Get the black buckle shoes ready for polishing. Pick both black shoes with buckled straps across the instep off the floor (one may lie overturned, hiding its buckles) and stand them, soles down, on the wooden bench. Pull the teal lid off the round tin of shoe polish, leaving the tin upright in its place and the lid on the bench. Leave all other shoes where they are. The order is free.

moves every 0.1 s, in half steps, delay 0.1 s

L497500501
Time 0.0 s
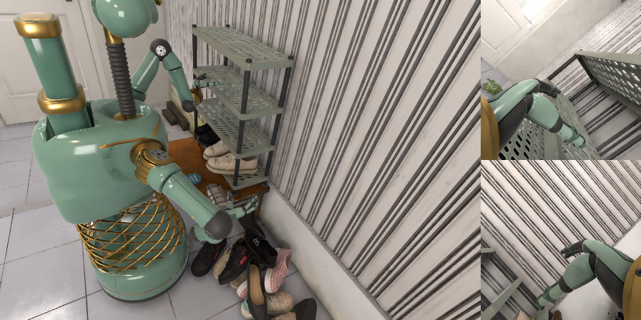C537 R517661411528494596595488472081t513490603i518589604m503590605e498625351 L478600524574484565566499425081t513510603i518411604m503411605e438562481

Rt500499500i500502500
R497498501t500493497i500508496m500505498
Rt499487493i500515491m500512493
Rt500483489i500518488m500513491
Rt499486489i500516489m500513491
Ri500511490m500511491
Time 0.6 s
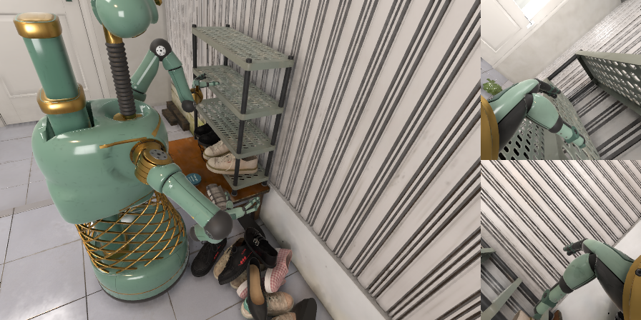C537 R517660411528494596595488472081t512477597i518600599m503600599e498625351 L478600524574485565566499425081t513510603i518411604m503411605e437562481

Rt499496496i500508492m500507494
Rt501498498i500504495
Ri500500499
Lt500501500i500498500
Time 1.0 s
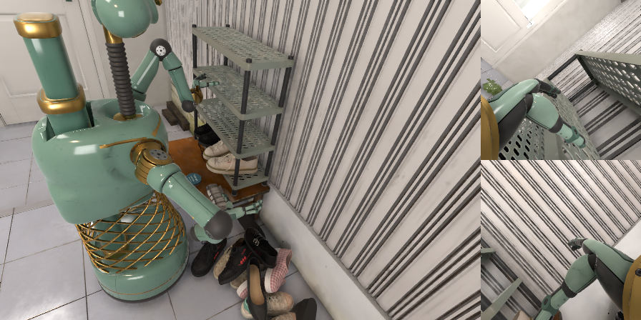C537 R517660411528494596595488472081t511469590i518612589m503610591e498625351 L478600524574485565566499425081t513510603i518411604m503411605e437562481

Lt500507497i500492496m500495498
Lt500513493i500486493m500489494
Lt499516490i500482488m500483489
Lt499514489i500486490
Li500491492m500491493
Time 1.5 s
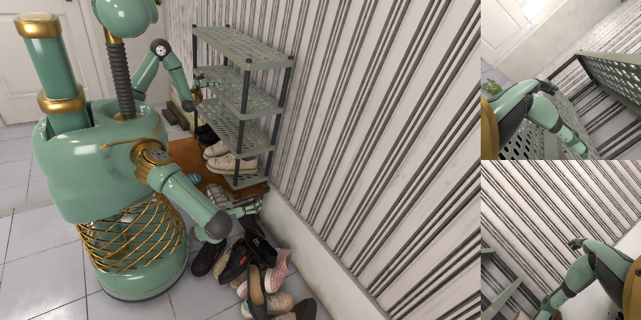C537 R517660411528494596595488472081t512469589i518610590m503610591e498625351 L478600524574485565566499425081t512522597i518399598m503400599e437562481

Li500495494m500494495
Lt500502498i500495494
Lt501501499i500496495m500498498
Rt500501500i500498501m500499501 Lt501500500i500501500m500502501
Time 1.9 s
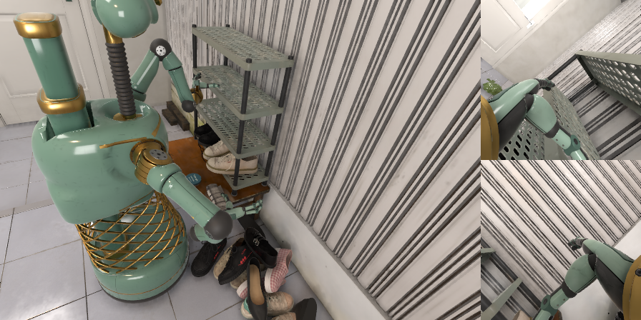C537 R517660411528494596595488472081t512469589i518610590m503610591e498625351 L478600524574484565566499425081t512531590i518391592m503390591e437562481

R501500498498498499500t500507506i500490508m500491507 L499500493497500501500t501493506i500513509m500510508
R505500498496496500500t500511509m500491508 L502500481493502506500t500489509i500514510m500512509
R512500497491494500500i500495503m500498501 L505500465488504512500t500490508i500506505m500508506
R518498495487492501500t500499499i500495503m500497502 L507500446481506518500i500502501
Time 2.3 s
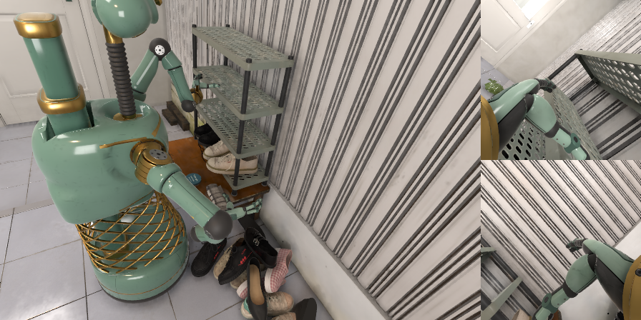C537 R518660411526495596596488473081t512474594i518603596m503604596e498624350 L478600522575488565565499424081t513525595i518399597m503397598e437561480

R524496495482488501500t500502501m500496503 L509500436477510522500t500496501i500507503m500503501
R528496495478486501500t500499499 L509500436476512524500t500504496i500502501m500502501
R529498493478486501500t500501501m500497502 L507502440476514524500t500500499e466486502
R529498493478484501500t500502501 L508504442476518524500t500494503i500502501m500502501e472496527
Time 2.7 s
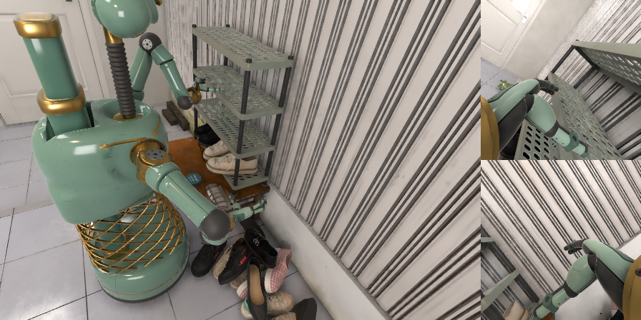C537 R523661410518508598598485483081t513478597i518598599m503600599e496617345 L480600509579510560561496421081t513520598i518405600m503402600e430556476

R531496494478484501500t500507503i500494502m500496501 L509504447479520523500t501481507i500513504m500507501e481504537
R530496496477486503500t501520507i500486505m500491502 L507506450479522521500t500500501i500499499m500499500e487508538
R528498495477486503500t500501501i500501500m500501500 L508508453480524520500t500497501i500502501m500502501e490510537
R529496493478486501500t500495498 L507508455483526519500t500509497i500493498m500496500e491510529
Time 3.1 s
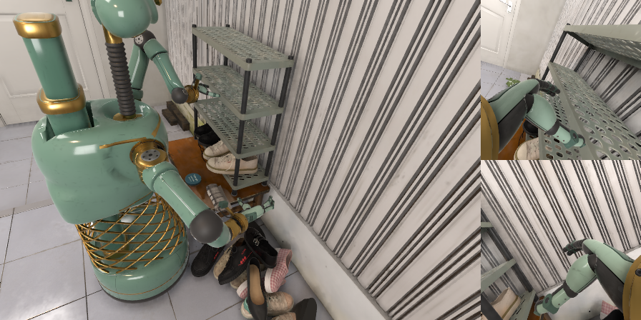C537 R530661408506525597599485498081t513486600i517592601m503595601e491612339 L482602496583533545550493414081t513510602i518410602m503406601e425556482

R529496493478486501500i500508497 L508508458483526519500t500505498e490506522
R529498493478486501500 L508508458484528517500i500496498m500498499e494508524
R528498495478486501500 L508510458484530517500t500502499e502514529
R530496496478486501500 L510512458484530515500e505516528
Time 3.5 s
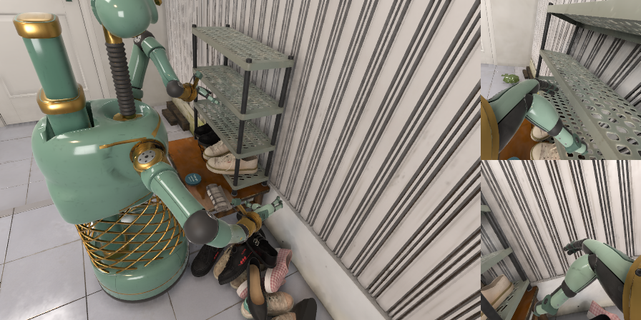C537 R536661407495541591599487511081t513481599i518598599m503599600e489609338 L484604485584549523534487407081t513518600i518404600m503402601e423558488

R530496496478486501500 L511512457485530513500e504514520
R530498496478486501500 L509512456488532512500e504512515
R528496495478486501500 L512512455488532512500
R528496495478486501500 L512514453489534510500
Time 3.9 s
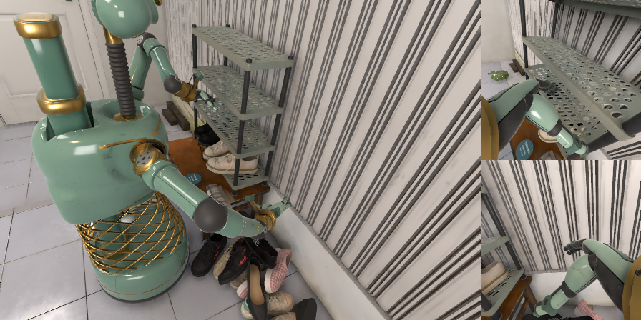C537 R543661405484555582597491524081t513481598i518598599m503599600e494603343 L487607475580560499513480403081t513518599i518403599m503403601e424561492

R530496496478484501500 L513514451490534508500
R529498498478484501500 L514514449492536507500
R525498498479486502500 L516516446494536504500
R523498497481488503500 L517516442495536502500
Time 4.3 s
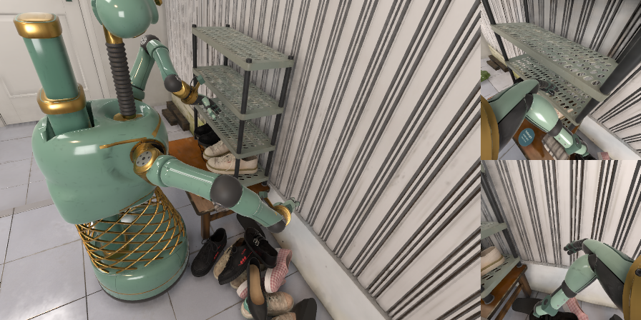C537 R549661404475568569593498537081t513481598i518598599m503599600e501596354 L490611463572565475490473404081t513518599i518403599m503403601e426563494

R519498497485490500500 L520516441495536502500
R511498500489494500500 L523516444496536500500e527510493
R504498502 L526516446498538499500
R500498500498500499500 L528516447499536497500
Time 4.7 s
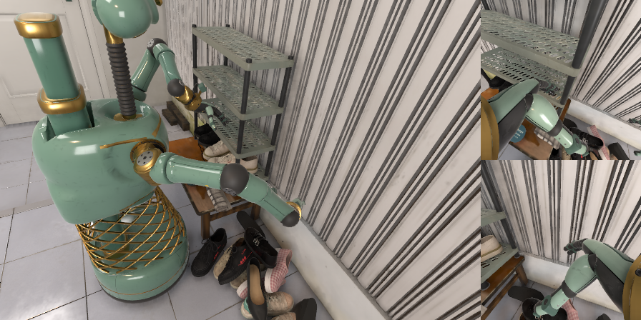C537 R554661403469575559590503543081t513481598i518598599m503599600e505595362 L495614449561564454466470411081t513518599i518403599m503403601e432564493

L526512457499530497500
L518508471498520499500
L509504484498512499500
hold
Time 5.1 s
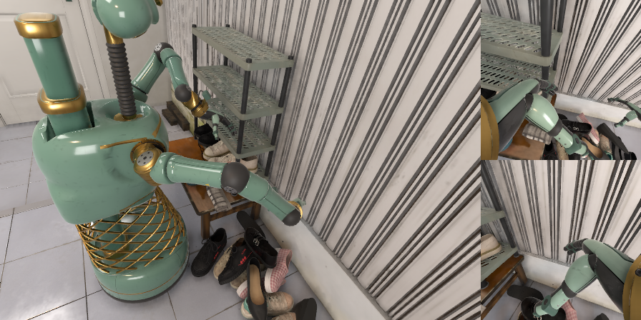C537 R554661403469575558590504543081t513481598i518598599m503599600e505595362 L500617439550564442447470421081t513518599i518403599m503403601e438567491

hold
hold
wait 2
R496498500 L497500501
hold
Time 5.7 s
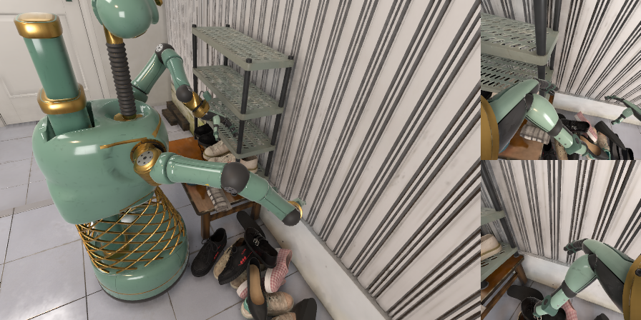C537 R554661403469575558590504543081t513481598i518598599m503599600e505595362 L500617439549563440445470422081t513518599i518403599m503403601e438568491

hold
L497500501
R497502501 L497504501
R497508501e503516499 L497510501e504512502
R498516499e501526498 L497518501e504522502
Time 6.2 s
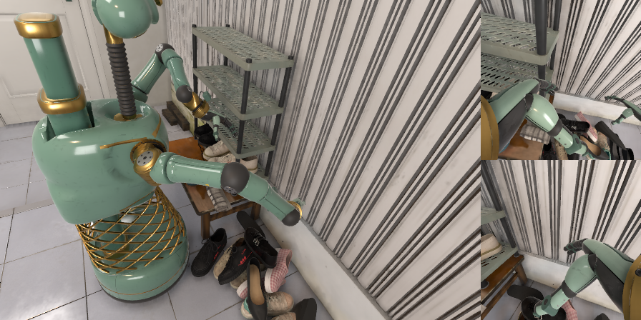C537 R554661403469575558590504544081t513481598i518598599m503599600e505595362 L500618439549563440445470422081t513518599i518403599m503403601e438568491

R498526499e502534501 L497528501e502530501
R497534501e503540503 L497536501e503538499
R497542501e503546503 L498544499e504544500
R497550501e505552504 L498550499e507546499
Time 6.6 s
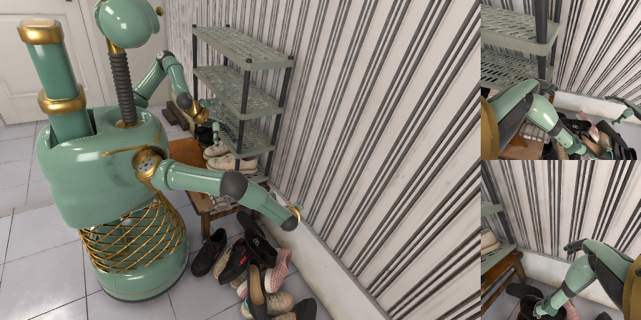C537 R554668403469575558590504543081t513481598i518598599m503599600e505601362 L500625439549563440445470422081t513518599i518403599m503403601e439574492

R498548499e505552504 L497548501e505544498
R498540499e503546503 L497542501e503542499
R497538501e501544503 L497538501e502542501
R497538501e501544503 L497540501e503542499
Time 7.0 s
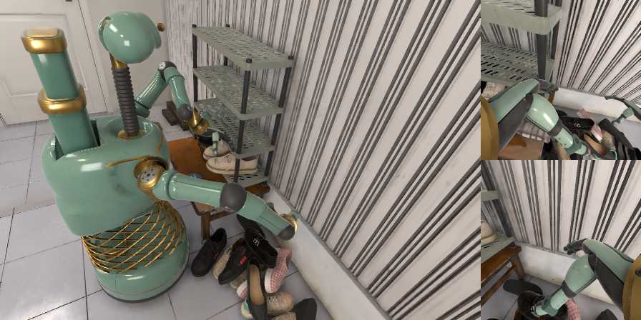C537 R554679403469575558590504544081t513481598i518598599m503599600e505611362 L500635439549563440445470422081t513518599i518403599m503403601e439583491

R498540499e503546503 L499542502e504544500
R498538499e503544503 L500538500e503542499
R497540501e501544503 L498540499e503542499
R497538501e501544503 L497540501e503542499
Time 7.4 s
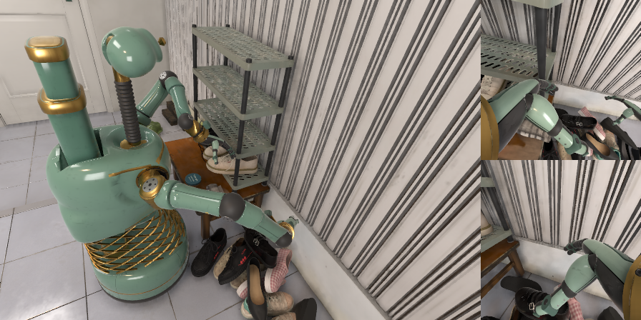C537 R554688403469575558590504543081t513481598i518598599m503599600e505620362 L500644439549563440445469422081t513518599i518403599m503403601e439592491

R497540501e501544503 L497542501e502542501
R497538501e501544503 L497540501e502542501
R498540499e501546503 L498540499e503544499
R498540499e501548503 L498542499e503544499
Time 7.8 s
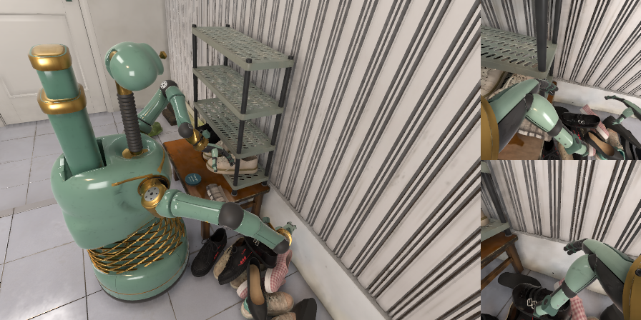C537 R554697403469575558590504544081t513481598i518598599m503599600e505629362 L500653439549563440445470422081t513518599i518403599m503403601e439601491

R497542501e503546503 L499542502e503546499
R497540501e503546503 L499542502e502544501
R498540499e501546503 L497540501e503544499
R498540499e501546503 L498542499e503544499
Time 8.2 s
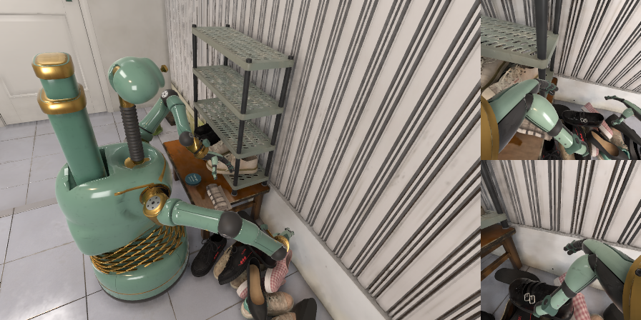C537 R554706403469575558590504544081t513481598i518598599m503599600e505639362 L500662439549563440445470422081t513518599i518403599m503403601e439610491

R497542501e501548503 L498542499e503544499
R497542501e501548503 L497544501e504544500
R498538499e501544503 L499540502e502542501
R498538499e501546503 L500540500e503544499
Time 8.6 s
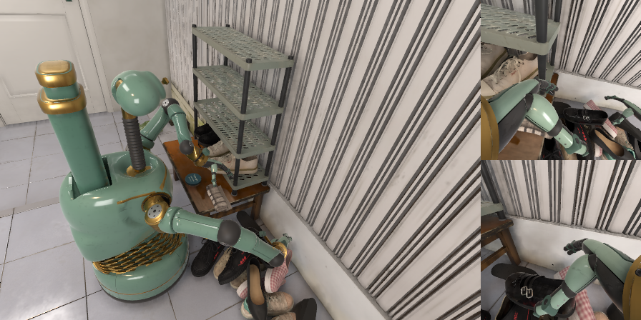C537 R554715403469575558590504544081t513481598i518598599m503599600e505648362 L500672439549563440445470422081t513518599i518403599m503403601e439620491

R499538502e501546503 L498540499e502544501
R499532502e499540502 L497534501e499542502
R498522499e500530500 L497524501e497532501
R498514499e500520500 L498514499e500520500
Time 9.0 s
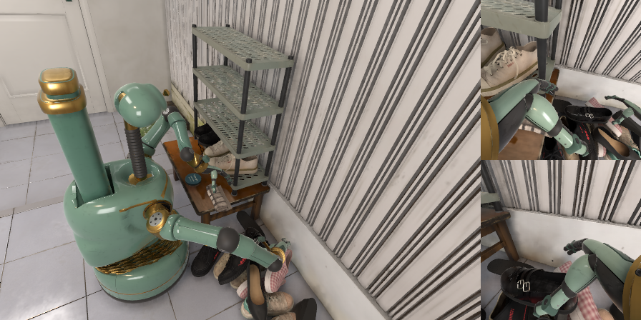C537 R554723403469575558590504543081t513481598i518598599m503599600e505657362 L500680439549564440445470422081t513518599i518403599m503403601e439629492

hold
hold
R497500501
R495508506
R492518512499498502500
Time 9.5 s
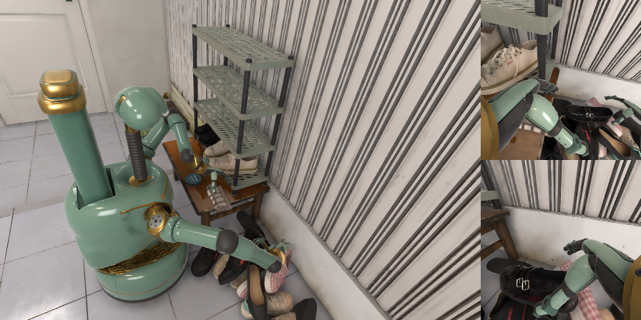C537 R554724403469575558590504543081t513481598i518598599m503599600e505659362 L500681439549563440445470422081t513518599i518403599m503403601e439631492

R488528517497498501500
R486536522
R484540526497500501500
R484540526
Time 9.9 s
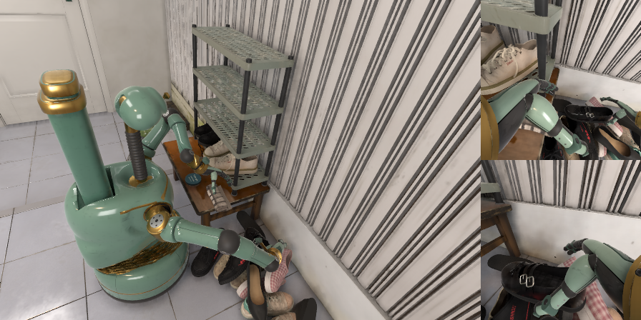C537 R552730407468576557590505544081t513481598i518598599m503599600e506661363 L500681439549563440445470422081t513518599i518403599m503403601e439631491

R484540526497498501500 L499500502
R485538524497498501500
R488530521497500501500
R492522514
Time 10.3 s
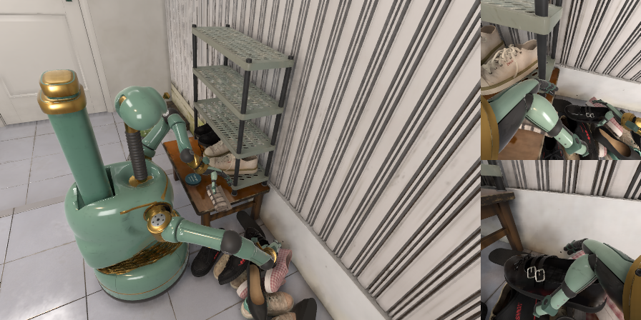C537 R548739412466576555589507545081t513481598i518598599m503599600e508666366 L500681439549563440445470422081t513518599i518403599m503403601e439631492

R495510506498500499500
hold
hold
R500500500t500503502i500495503m500496503
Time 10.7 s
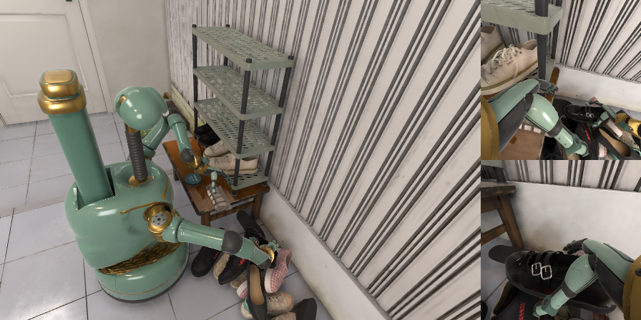C537 R547742414466577554589507545081t513481598i518598599m503599600e508668368 L500681439549563440445470422081t513518599i518403599m503403601e439631492

Rt500504502i500494503m500495503
Rt500504502i500493504m500494503
Ri500494503m500494503
Rt500501501i500494502m500495502
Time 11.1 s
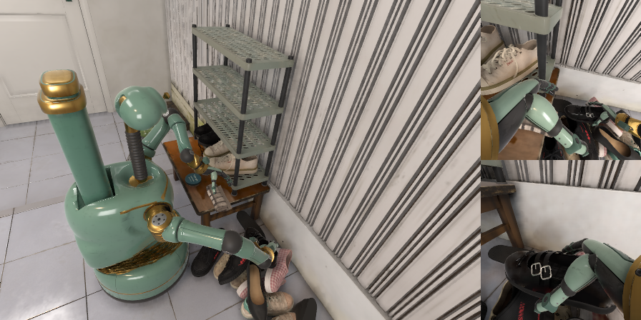C537 R548742414466577554589507545081t513485600i517592603m503593603e508668368 L500681439549563440445470422081t513518599i518403599m503403601e439631492

Rt500502501i500495502m500495501
Rt500502502m500495501
Rt500504502i500493500m500494500
Rt500505502i500495500m500495500
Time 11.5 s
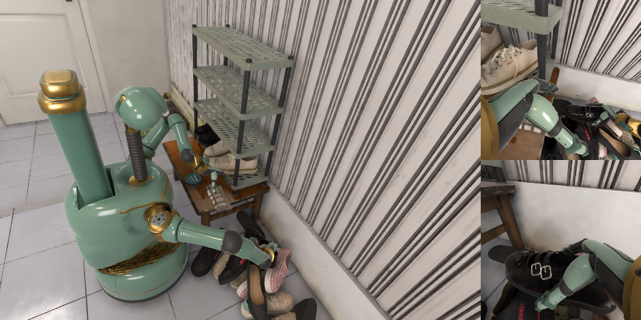C537 R548742414466577554589507545081t513487602i517586605m503587605e508668368 L500681439549563440445470422081t513518599i518403599m503403601e439631492

Rt500505502i500496500m500495500
Rt500505501i500495500m500495500
Rt500509501m500495500
Ri500496500m500495500
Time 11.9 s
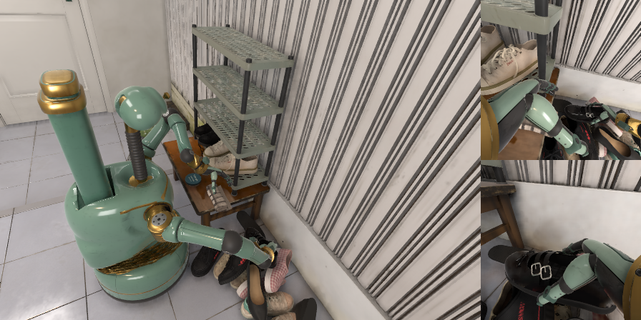C537 R548742414466577554589507545073t513493604i517578605m503580605e508668368 L500681439549563440445470422081t513518599i518403599m503403601e439631492

Rt500506500i500495500m500495500
Rt500505500i501500500m500495500
Rt500501500m500495500
Rt500508501i500495500m500498500
Rt501526499i499483499m500492499
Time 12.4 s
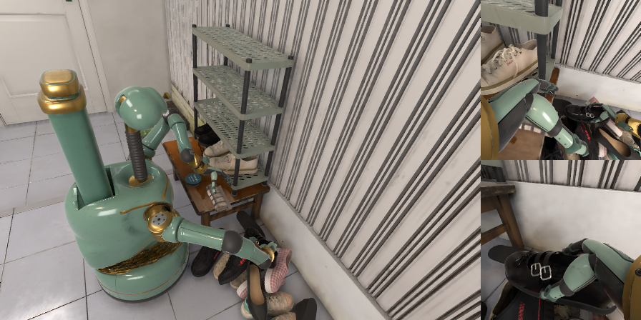C537 R548742414466577554589507545064t513500604i518577605m504575605e508668368 L500681439549563440445470422081t513518599i518403599m503403601e439631492

Rt503543493i499473497m500486498
Rt503547489i499470495m500484497
Rt503546488i499469495m500483497
Rt503546488
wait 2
R495500502
R492498503
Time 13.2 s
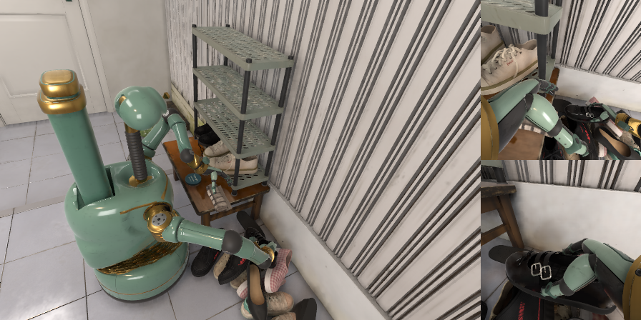C537 R547742414466577554589507545059t513503605i517575605m503574605e508668368 L500681439549563440445470422081t513518599i518403599m503403601e439631492

R489498504
R488498503
R485494504
R484490506
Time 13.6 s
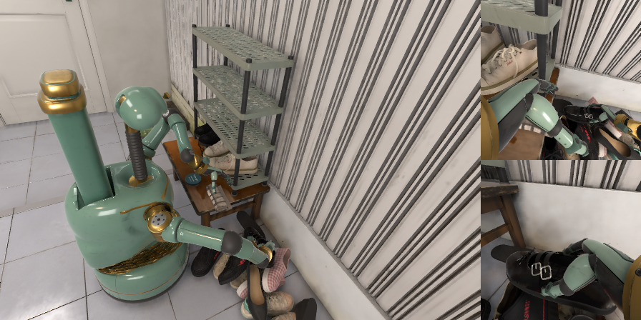C537 R545742415466577554589507545059t513503605i517575605m503574605e508667367 L500681439549564440445470422081t513518599i518403599m503403601e439631492

R481488507t501545488i500469494e494492484
R480484506
R481476503
R485466500
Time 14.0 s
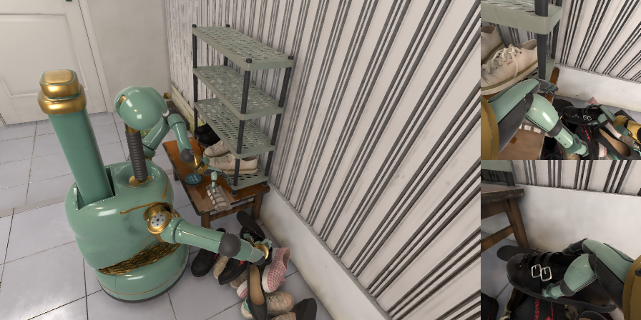C537 R541739416467577554589507545059t510503605i517574605m503575605e506665363 L500681439549563440445470422081t513518599i518403599m503403601e439631492

R485450495
R486436492501498503500
R488428488502494505500t506545489
R487422485501488507500e482440511
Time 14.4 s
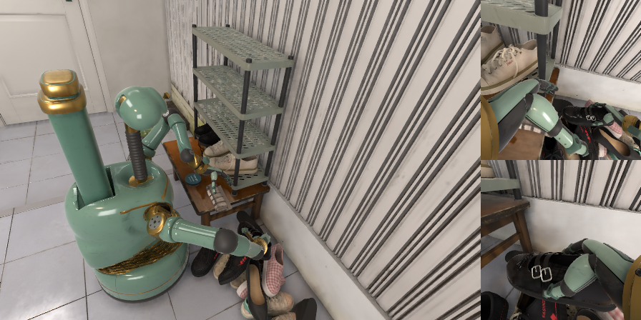C537 R538728415465576554589508546059t510503605i517574605m503575605e503655360 L500681439549563440445470422081t513518599i518403599m503403601e439631492

R486412483503482512500
R485406480504476520500
R481406485504472521500
R471410496502470521500
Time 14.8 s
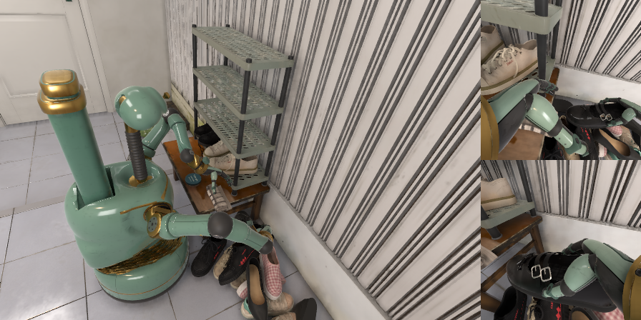C537 R535709411450571550580515558059t510503605i517574605m503574605e499642364 L500681439549563440445470422081t513518599i518403599m503403601e439631492

R459418519500470520500
R448430538500472520500t506546489
R445452550499476517500e488474556
R448472553497480512500
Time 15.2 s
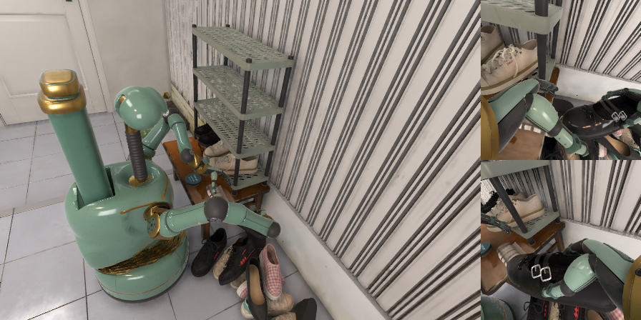C537 R525692415431562538563526573059t511503605i517574605m503574605e495635371 L500681439549563440445470422081t513518599i518403599m503403601e439631492

R460484541497486507500
R475492526500492504500
R488496512
hold
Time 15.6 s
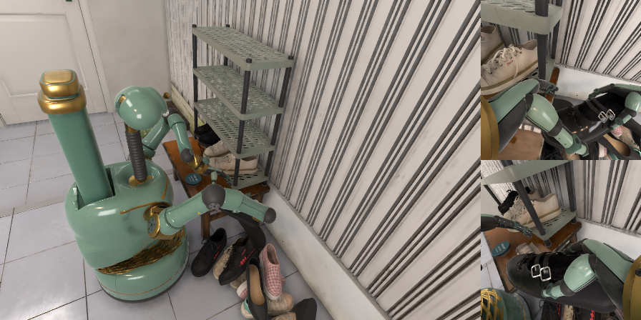C537 R518690423425559530555530578059t511503605i517574605m503574605e493631380 L500681439549564440445470422081t513518599i518403599m503403601e439631492

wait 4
R499498502
hold
hold
R500500500t506546489
hold
Lt500497501i500503502m500503502
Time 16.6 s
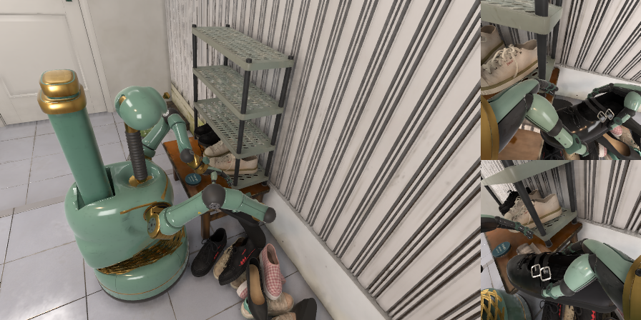C537 R518690423425559530555529578059t512503605i517574605m503574605e493631380 L500681439549563440445470422081t513518599i518403599m503403601e439631492

L502506495t500491503i500504502m500502501
L508514488499498497500t500498501i500502501m500502501
L514522482t500493503i500505502m500503501
L520528476500498496500t500482504i500512503m500507501
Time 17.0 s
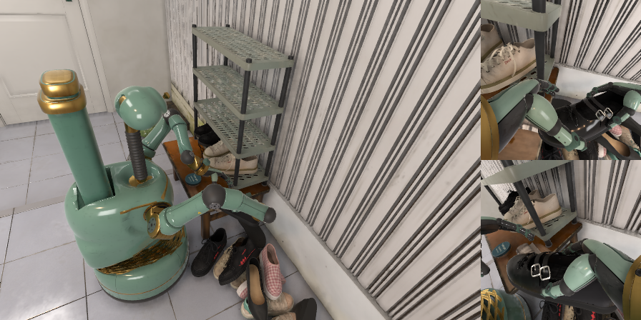C537 R518690423425559530555529578059t513503605i517574605m503574605e493631380 L501682438550563440445470422081t513513601i518406601m503405602e440632490

L521532472500498496500t500499500i500501500m500501500
L520530474498498495500t500508497i500495499m500498500
L515524481m500496500
R497498501 L510516487499498497500i500497499
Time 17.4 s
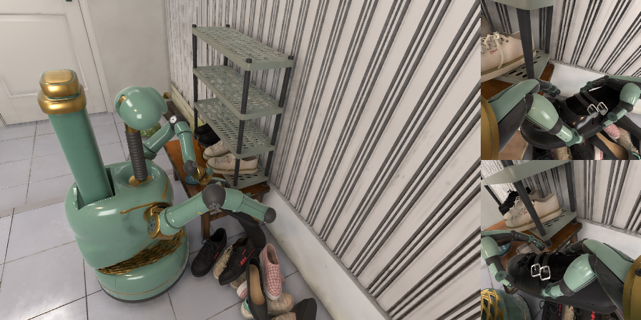C537 R518690423425559530555529578059t513503605i517574605m503574605e493631380 L506689432552561441445471421081t513509602i518409602m503407602e448635484

hold
L500502500
hold
L498500499t500496503i500504503m500505503
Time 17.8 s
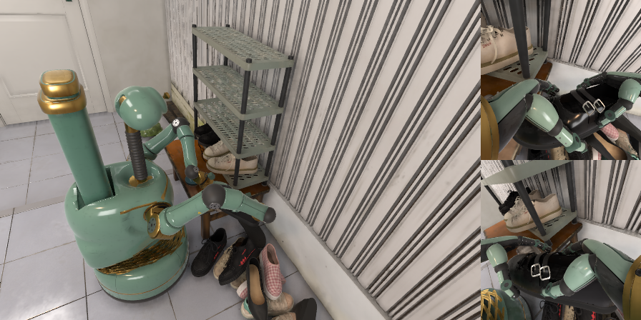C537 R518690423425559530555529578059t513503605i517574605m503574605e493631380 L508691430553561441446471421081t513515600i518406601m503405603e450636482

hold
Lt500495503i500505503m500506502
Rt504546488 Lt500494502i500505502m500506500
Li500505502m500505500
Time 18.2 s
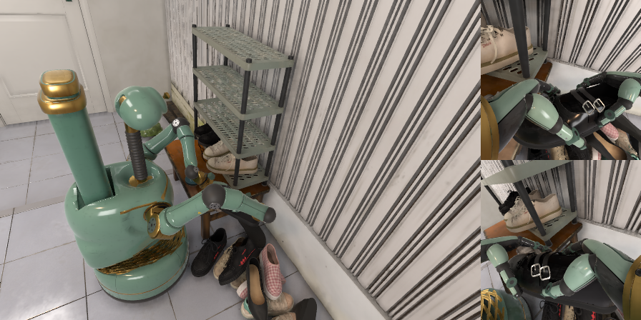C537 R518690423425559530555529578059t513503605i517574605m503574605e493631380 L507691430553561441446471421081t513511603i518410604m503411605e450636481

Lt500496501i500505501m500505500
Lt500499500i500504500m500505500
Li500503500m500505500
Lt500494500i500504500m500501500
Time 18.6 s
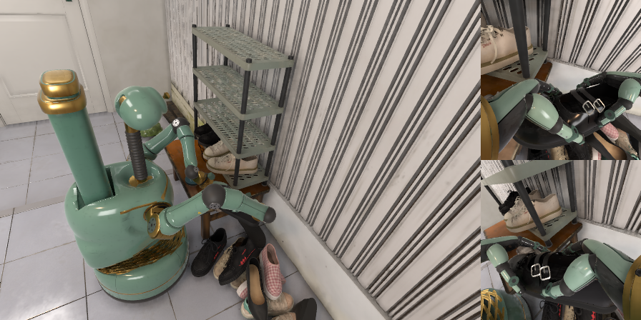C537 R518690423425559530555530578059t513503605i517574605m503574605e493631380 L507691430553561441446471421077t513507604i518418606m504417605e450636481

Li500505500
Lt500494500m500499500
Lt500499500i500499500m500501500
Lt500482501i500510501m500507500
Lt501465498i499522500m500514500
Rt503545489 Lt503452491i499531497m500518499
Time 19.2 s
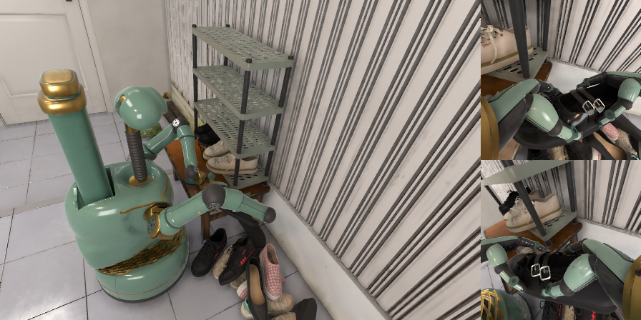C537 R518690423425559530555530578059t513503605i517574605m503574605e493631380 L507691430553561441446471421069t513501604i518421606m504417605e450636481

hold
Lm500518498
Lt503454490
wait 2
Rt501524498i500484499m500491499
Rt501500500i500499500m500499500
Rt500499500i500501500m500501500
Rt500498500i500502500m500502500
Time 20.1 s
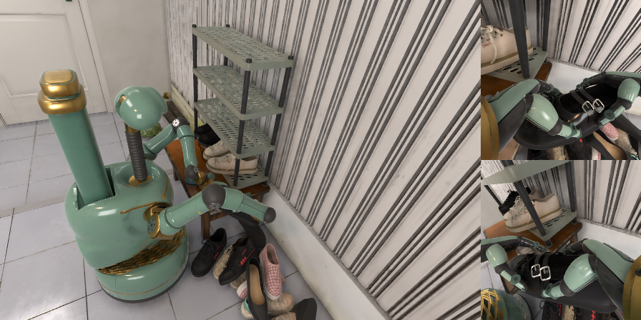C537 R518690423425559530555530578061t512502605i517575605m502575605e493631380 L507691430553561441445471421066t513499605i518423606m503418605e450636481

Rt500497500i500503500m500503500
Rt500493500i500507500m500507500
Rt501488498i501514498m501515499
Rt501487496i501515496m501515497
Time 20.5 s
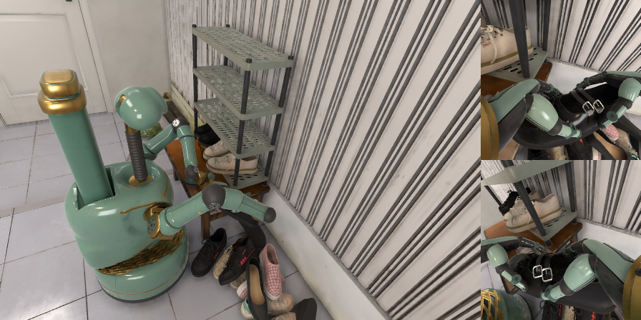C537 R518689423425559531555530578070t512497605i517580605m502580605e493631380 L507691430553561441446471421066t513499605i517423606m503418605e450636481

hold
Ri500504498
hold
hold
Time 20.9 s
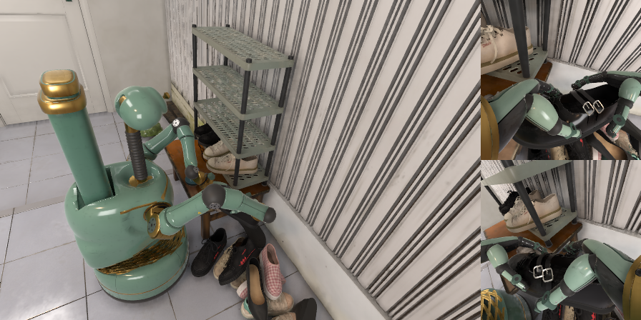C537 R518689423425559531555529578081t513485601i518594602m503594603e493631380 L507691430553561441446471421066t513499605i517423606m503418605e450636481

Re503502512
Re500502529
Re500502539
R500500500t500498499i500502499m500502499e501504542
